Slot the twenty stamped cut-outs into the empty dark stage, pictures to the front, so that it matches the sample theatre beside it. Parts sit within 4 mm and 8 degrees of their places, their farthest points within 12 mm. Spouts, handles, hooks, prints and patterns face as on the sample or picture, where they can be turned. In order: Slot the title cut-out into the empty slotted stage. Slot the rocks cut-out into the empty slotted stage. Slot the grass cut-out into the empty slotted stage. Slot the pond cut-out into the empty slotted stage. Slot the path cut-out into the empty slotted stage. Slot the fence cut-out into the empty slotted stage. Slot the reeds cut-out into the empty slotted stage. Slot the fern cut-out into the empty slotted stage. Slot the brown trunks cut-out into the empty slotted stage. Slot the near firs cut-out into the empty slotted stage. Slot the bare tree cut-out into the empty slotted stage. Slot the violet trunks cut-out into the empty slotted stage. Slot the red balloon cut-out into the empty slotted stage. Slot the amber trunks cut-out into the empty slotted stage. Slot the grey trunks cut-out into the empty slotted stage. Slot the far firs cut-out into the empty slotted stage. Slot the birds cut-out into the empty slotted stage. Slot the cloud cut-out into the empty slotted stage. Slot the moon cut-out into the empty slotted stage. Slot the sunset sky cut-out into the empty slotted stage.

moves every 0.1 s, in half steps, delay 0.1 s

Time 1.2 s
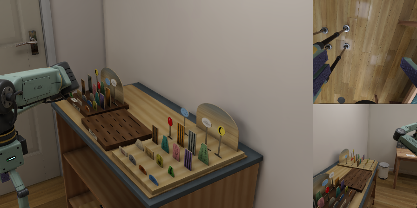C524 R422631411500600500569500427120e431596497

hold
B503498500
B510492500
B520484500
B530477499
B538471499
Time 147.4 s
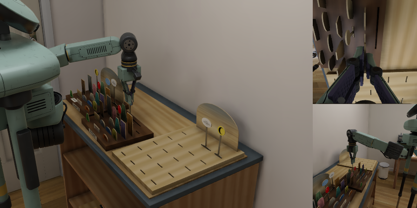C524 R475655599500600500586500551002e389611580

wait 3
R500504500
R501510498
R501512498
R500512500
R498512499
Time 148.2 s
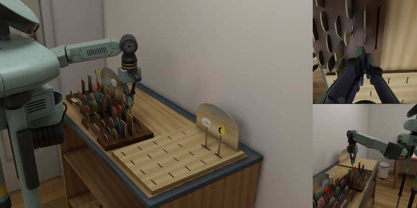C524 R475658599500600500586500551002e389612580

R498512499
R500512500
R502512501
R500508500
hold
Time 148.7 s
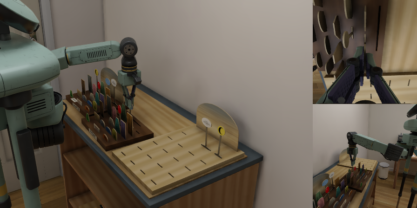C524 R475660599500600500586500551002e388613580

R500502500
hold
R500502500500500500510
R500502500500500500508
hold
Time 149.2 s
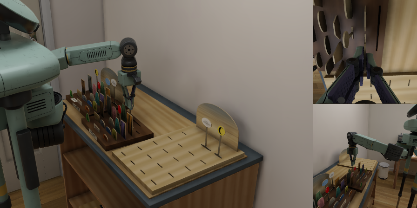C524 R475661599500600500586500551010e388613580

hold
hold
hold
R500482500
R500464500
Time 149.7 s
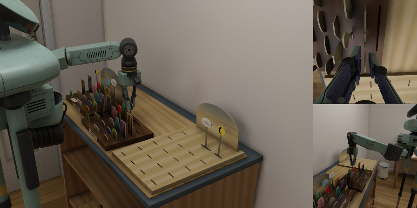C524 R475659599500600500586500551014e388613580

R504446498
R509440494
R535446481
R561462466
R581480454500498500500e572472505
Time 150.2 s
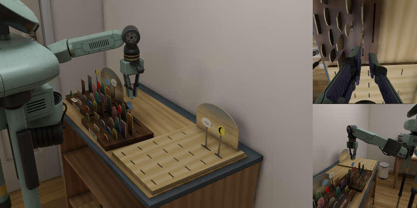C524 R482646595500600500586500551014e396606580

R589492450
R594496446500498500500
R595496444
R594496446500498500500
R593496448
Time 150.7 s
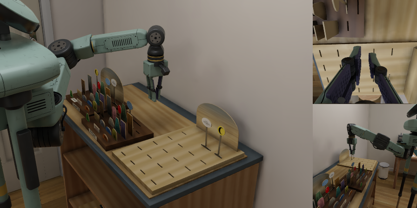C524 R507644581499600500585501553014e419601580

R593498448501498498500
R594496446501498498510
R594496446
R593496448500498497500
R593498448
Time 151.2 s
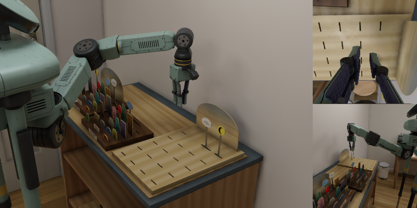C524 R532643567499600500584501554024e444600574

R589500450501498498500
R580510455
R566520463
R543526477
R520526490
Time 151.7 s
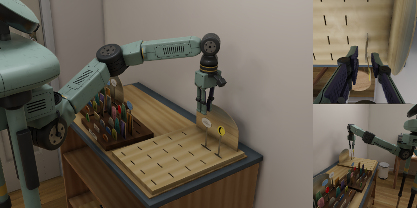C524 R551647556499600500584500555024e464603565

R507516498498498499500
R500506500
hold
hold
R502524501
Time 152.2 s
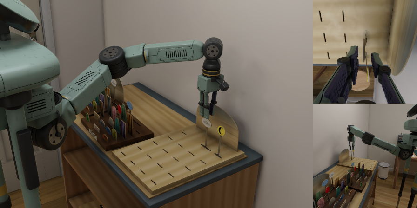C524 R552649556500600500583500556024e464604565

R503546502
R505546504
R503530502501500498476
R500514500
R500506500500500500500
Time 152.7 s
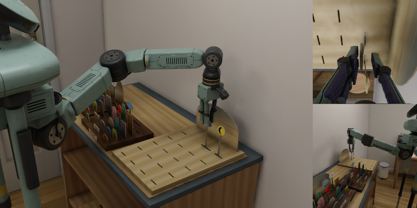C524 R553658556500600500583500556021e464608567

hold
hold
hold
R499496502
R500480500
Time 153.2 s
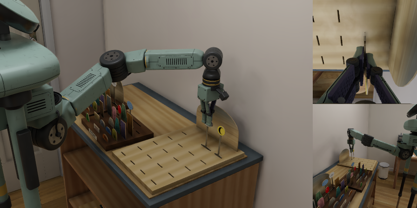C524 R553658556500600500583500556002e464608567

R500466500
R500472500
hold
hold
hold
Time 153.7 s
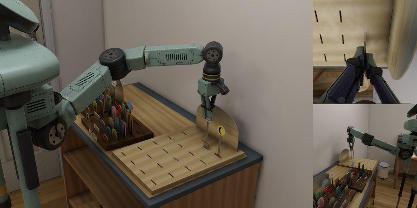C524 R553653557500600500583500556002e464606566

R490492503
R478482509
R451482521500502500500
R429488531
R412492539
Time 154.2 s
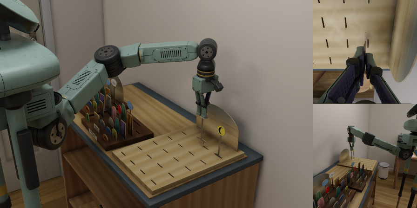C524 R544650560500600500584499555002e455603571

R407492540499502502500
R406492537
R406492537499502502500
R406494541499502502500
R406494541499502502500e405492513
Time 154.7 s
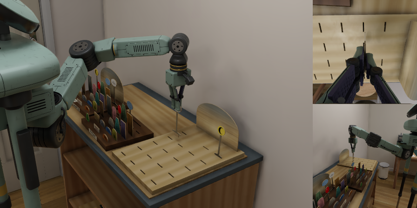C524 R519648570501600500585499553002e429602579

R405492538499502502500e406494508
R407492540
R407494540500502503500
R408498538
R422506533500502500500
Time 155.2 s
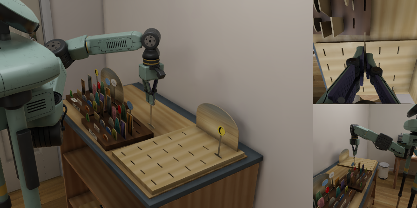C524 R493646581500600500585500552002e404602580

R437516527
R458524518499502502500
R481524508
R496518502
R500508500
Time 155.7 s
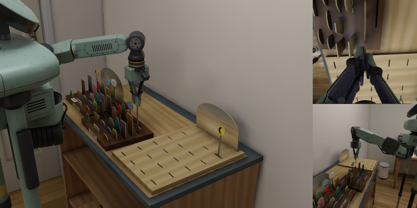C524 R484651585500600500586500551002e395606580

R500502500
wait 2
R500502500
R500508500
R502510501
R502512501
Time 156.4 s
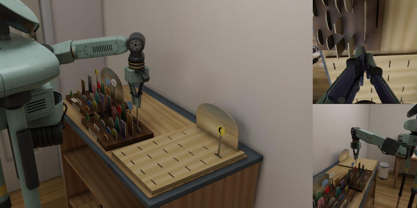C524 R484652585500600500586500551002e395607580

R500512500
R500512500
R499512502
R498512499
R498510499
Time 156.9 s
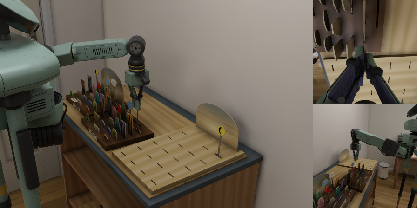C524 R484656585500600500586500551002e394608580

hold
hold
R500502500500500500510
R500502500500500500508
hold
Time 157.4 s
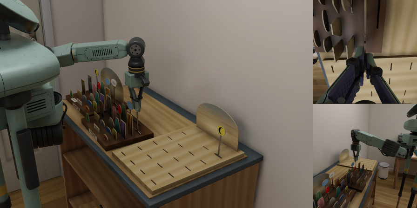C524 R484656585500600500586500551004e394608580

hold
hold
hold
hold
hold
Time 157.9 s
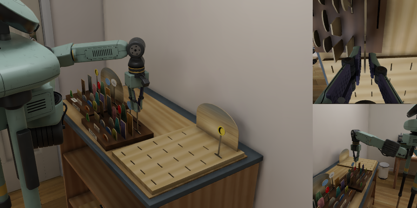C524 R484657585500600500586500551014e394608580

R500482500
R500462500
R504446498
R511442496
R535452481
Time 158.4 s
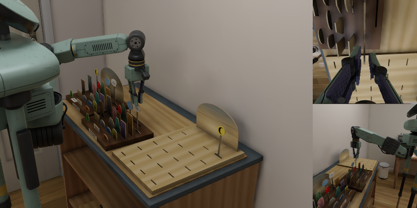C524 R485646584500600500586500551014e396604579

R564466466
R585484454500498500500
R594498449
R596504447500498500500
R596504447
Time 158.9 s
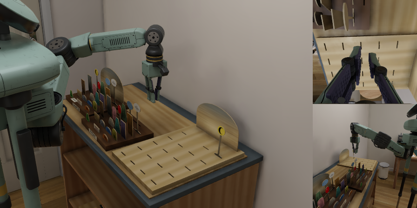C524 R506642573499600500585501552014e418599579

R596504447501498498500
R597502446
R598502447501498498500
R597504448501498498510
R598504447501498498500
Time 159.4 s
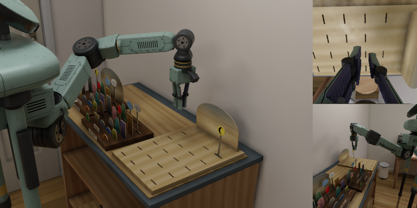C524 R532643559499600500585500553014e445598573

R596504447
R596504447500498497500
R592506452
R582514455501498498500
R569524462
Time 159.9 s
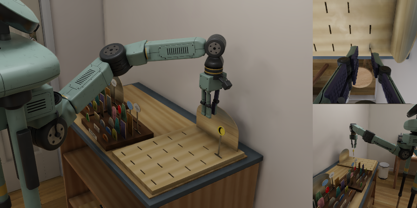C524 R557645545499600500584500555024e470601560

R545530477
R523530490
R506518499
hold
hold
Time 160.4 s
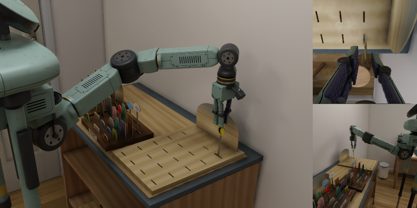C524 R563650542500600500583500555024e475604556

hold
hold
R498524499
R497546498
R498544499
R498528499499500502476
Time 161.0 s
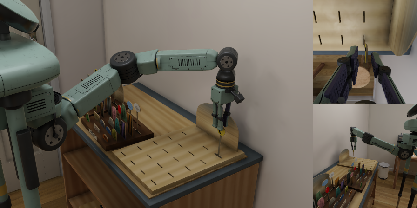C524 R563656542500600500583500555024e475607558

R498516499
R500508500
hold
hold
hold
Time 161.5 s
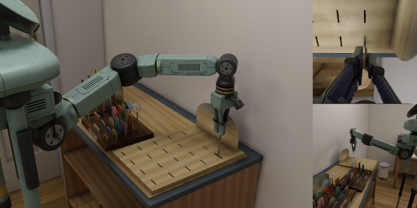C524 R563659542500600500583500555003e475608558

R500498500
R500482500
R500466500
R500470500
hold
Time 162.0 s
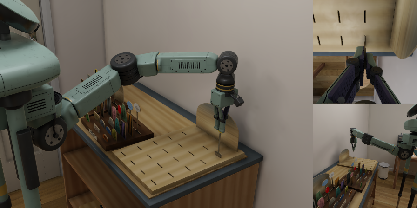C524 R563654542500600500583500555002e475606557

hold
hold
R490490507
R475478519
R451474541
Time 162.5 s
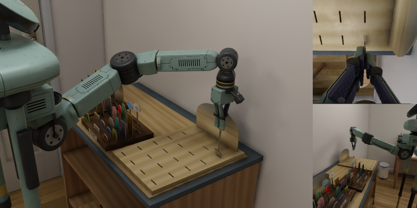C524 R561653543500600500583500555002e473605559

R431478558
R418482571e412480553
R415482571500502500500e411480548
R411480573e409484544
R411480573499502502500e412488536
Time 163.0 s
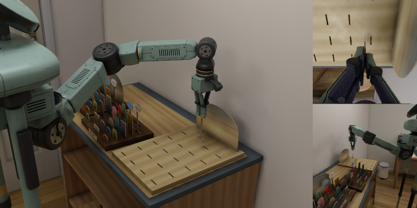C524 R542647559501600501584499554002e450600572

R415482571
R415482571
R414480573
R414480573499502502500
R415482571
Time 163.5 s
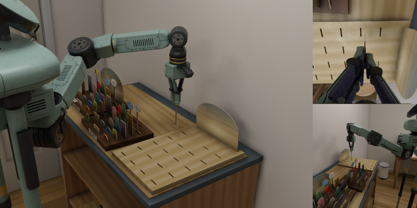C524 R519642578501600500584499554002e427598578

R414484570
R413482572502502501500
R415480571
R417482570
R414482573
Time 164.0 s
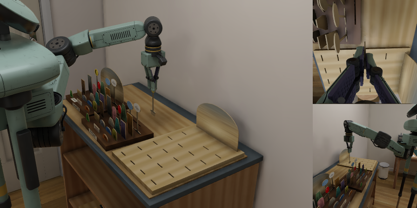C524 R495637597500600500585500552002e408599579

R415482571500502500500
R414482573
R414482573
R417482570
R422492566502502501500
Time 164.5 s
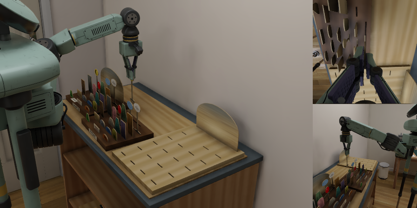C524 R472632616501600500586500552002e395600577

R431506558
R451534541
R477558520
R492578507
R499582502
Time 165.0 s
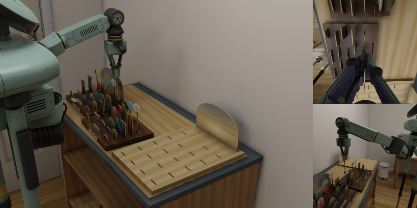C524 R459640627500600500586500551002e387607578

R500566500
R500542500
R501522498
R501508498
R500502500
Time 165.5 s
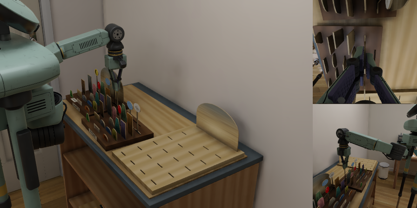C524 R459653627500600500586500551002e385612579

hold
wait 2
R500502500
R500506500
R500510500
R500512500e498498499
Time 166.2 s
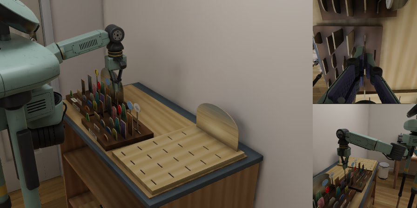C524 R459654627500600500586500551002e385612579

R500512500
R500512500
R500512500
R500512500
R500510500
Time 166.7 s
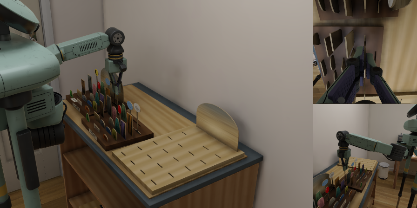C524 R459657627500600500586500551002e384613579

R500506500
hold
hold
R500504500499500502510
R500504500499500502508
hold
